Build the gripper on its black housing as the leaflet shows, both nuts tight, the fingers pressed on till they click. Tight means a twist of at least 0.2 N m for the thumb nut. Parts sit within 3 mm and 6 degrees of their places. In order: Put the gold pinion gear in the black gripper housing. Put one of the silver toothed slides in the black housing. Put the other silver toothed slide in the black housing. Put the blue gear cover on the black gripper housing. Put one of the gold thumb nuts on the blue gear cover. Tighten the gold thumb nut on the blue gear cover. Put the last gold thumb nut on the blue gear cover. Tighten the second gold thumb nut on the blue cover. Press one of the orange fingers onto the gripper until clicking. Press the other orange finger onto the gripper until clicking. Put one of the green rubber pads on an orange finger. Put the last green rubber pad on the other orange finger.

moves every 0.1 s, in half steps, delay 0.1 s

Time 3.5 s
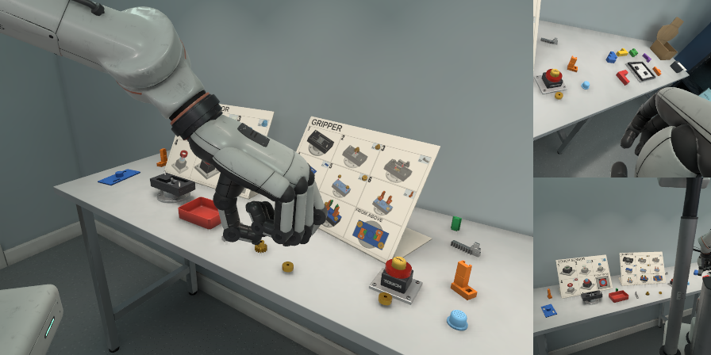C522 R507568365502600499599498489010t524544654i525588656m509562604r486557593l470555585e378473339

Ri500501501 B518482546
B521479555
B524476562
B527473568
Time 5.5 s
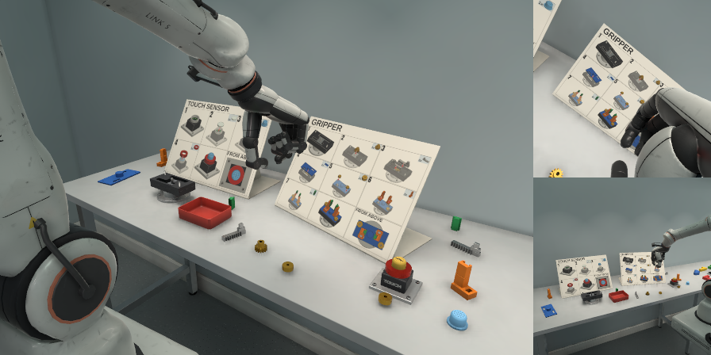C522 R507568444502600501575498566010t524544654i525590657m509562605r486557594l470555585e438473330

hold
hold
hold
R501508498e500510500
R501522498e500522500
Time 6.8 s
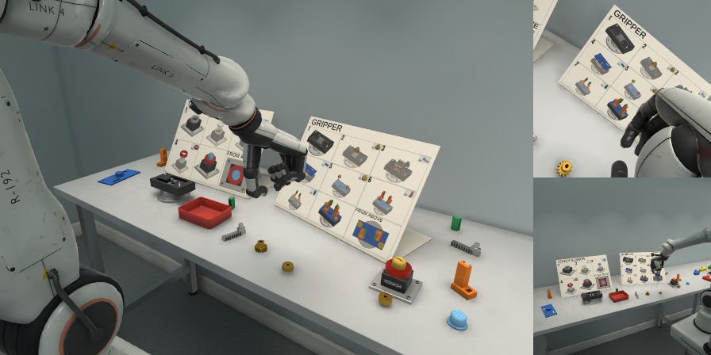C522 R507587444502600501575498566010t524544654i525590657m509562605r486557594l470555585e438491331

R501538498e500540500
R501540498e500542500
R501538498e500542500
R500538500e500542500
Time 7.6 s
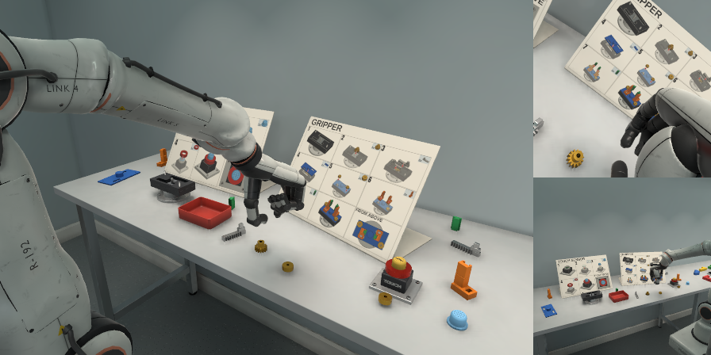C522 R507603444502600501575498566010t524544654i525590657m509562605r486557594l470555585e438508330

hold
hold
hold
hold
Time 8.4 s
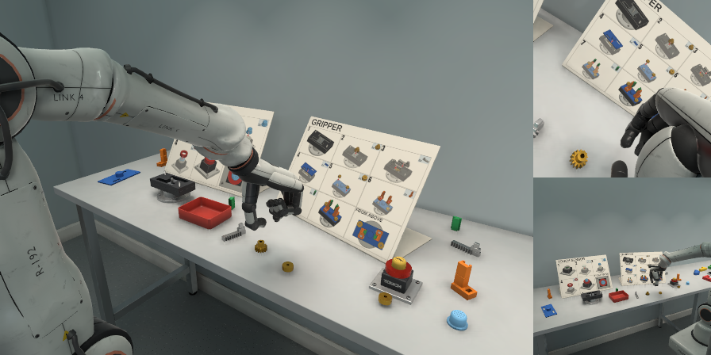C522 R506607446502600501581497559010t524544654i525590657m509562605r486557594l470555585e439508333

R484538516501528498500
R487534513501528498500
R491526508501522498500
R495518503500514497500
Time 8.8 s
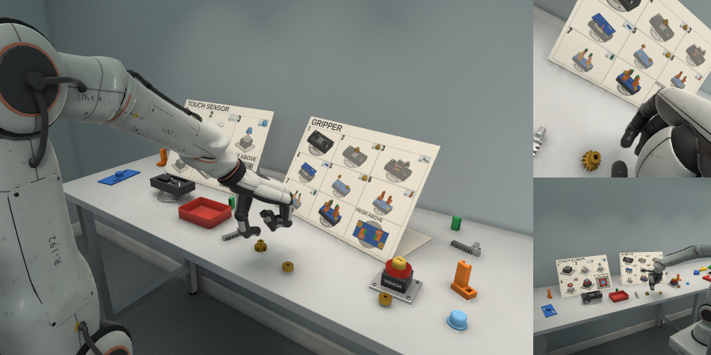C522 R503615449504600502591495542010t524544654i525590657m509562605r486557594l470555585e443507340

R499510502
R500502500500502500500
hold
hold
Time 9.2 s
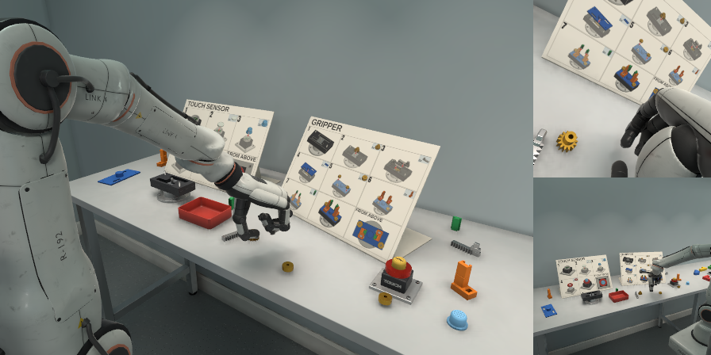C522 R503616449505600502592495539010t524544654i525590657m509562605r486557594l470555585e443507341

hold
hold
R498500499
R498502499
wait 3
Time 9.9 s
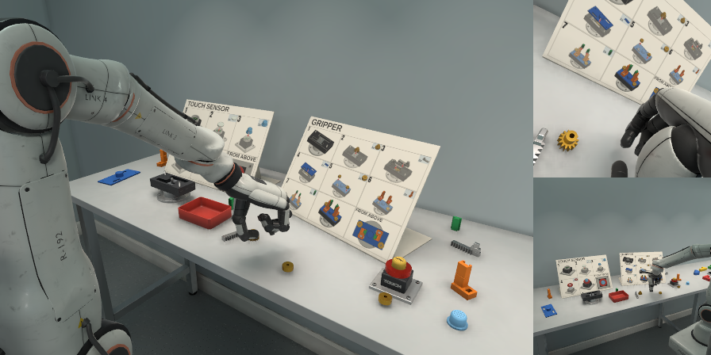C522 R502616449505600502592495539010t524544654i525590657m509562605r486557594l470555585e443507341

R497484510500490500500
R494472526500478500500
R489470541500466500500
R486480551502458501500
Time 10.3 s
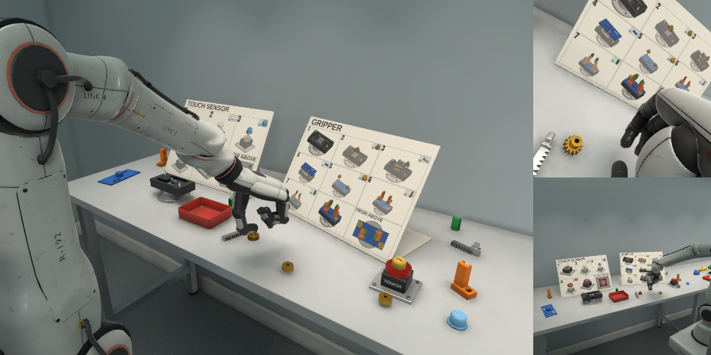C522 R501612454505600502585495553010t524544654i525590657m509562605r486557594l470555585e443507341

R487502549502460501500
R491524542503466500500
R493528530503476500500
R495520519504484501500
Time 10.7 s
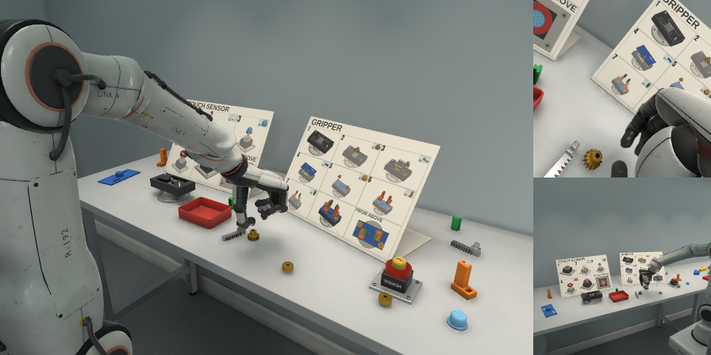C522 R498615464504600502569495573010t524544654i525590657m509562605r486557594l470555585e445508347

R499508507
hold
hold
R498500499500500500500
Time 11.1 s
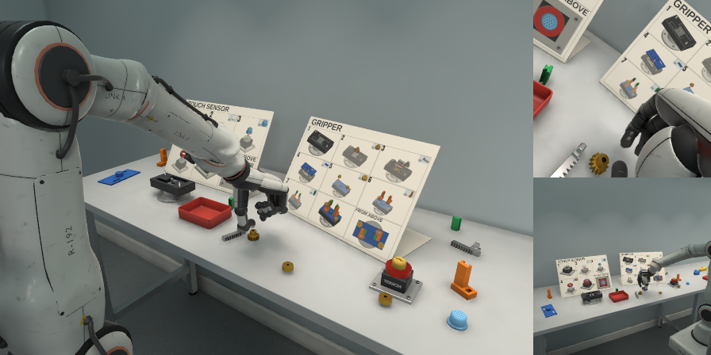C522 R498617465503600504566495575010t524544654i525590657m509562605r486557594l470555585e446508347

hold
hold
R491510505
R484524510
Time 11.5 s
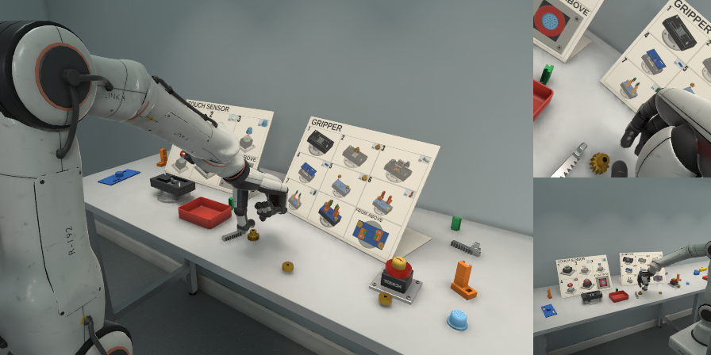C522 R497617466503600504566495575010t524544654i525590657m509562605r486557594l470555585e446508348

R488532508
R495532503
R498528499
R500518500
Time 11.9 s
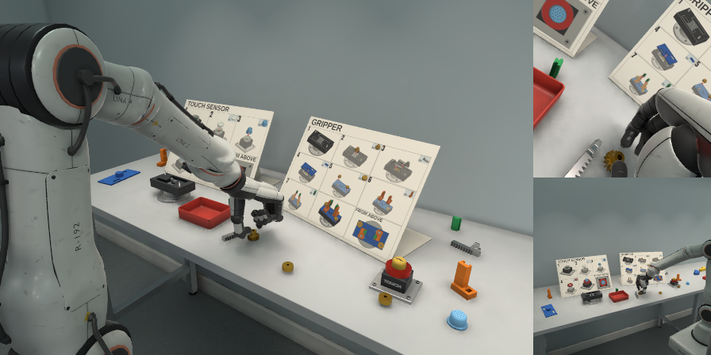C522 R495625467503600504566495575010t524544654i525590657m509562605r486557594l470555585e447508352

R501510498
hold
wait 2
Rt500504501i500494500
hold
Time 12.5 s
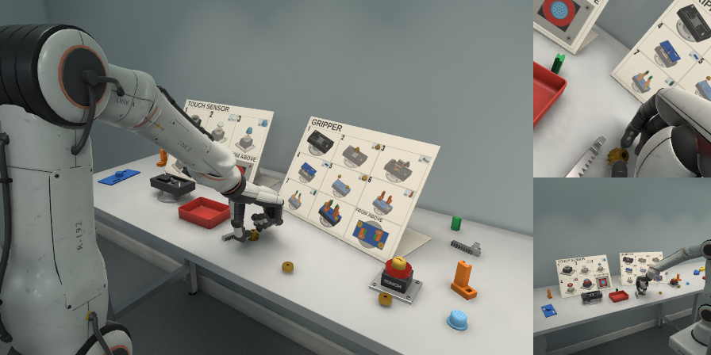C522 R496626467503600504566495575010t524545654i525589657m509562605r486557594l470555585e447508353

Ri501494499
Rt500499499i500498498r500500499
Rt500501498i501496497m500500498r500500497l500500498
Rt501502498i501496498m500499495r500500496l501500496
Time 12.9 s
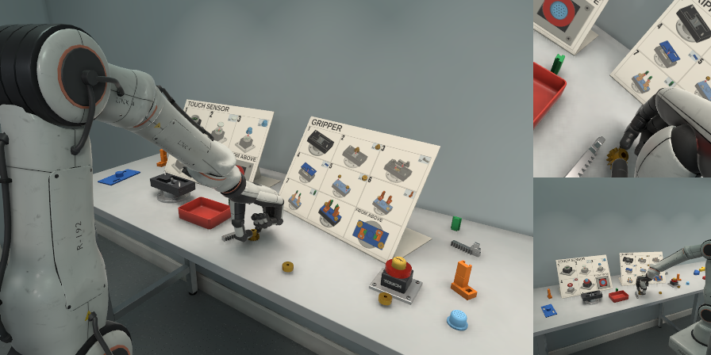C522 R496626467503600504566495575005t524547654i525585656m509562605r486557594l470555584e447508353

Rt501503499i501496499r500500496l501501496
Rt500504499i500496499m500500495r500500496l501501496
R500494500i500496499m500500495r500500496l501501496
R501486498t500504499m500500496r500501496
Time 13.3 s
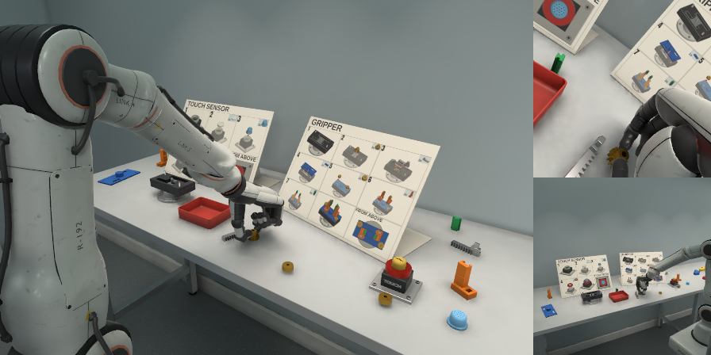C522 R496626467503600504566495575003t525548654i526583656m509561599r486557588l470556579e447508353

R500472497t501505499i501496498m500500496r500501496l500501497
R500456497i501495498m500500496r500501496l500501497
R498458499m500500496r500501496l500501497
R500476500m500501497l500501497
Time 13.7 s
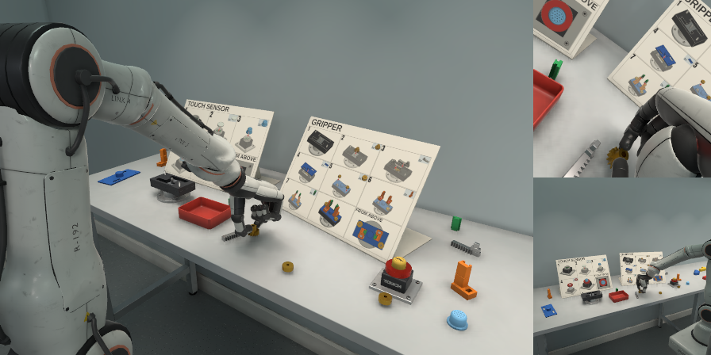C522 R496619467504600504566494575002t525548654i526582656m509561593r486558583l470558575e446508349

Rm500502497r499502498l500501498
hold
hold
Rt500505498m500501499r500502498
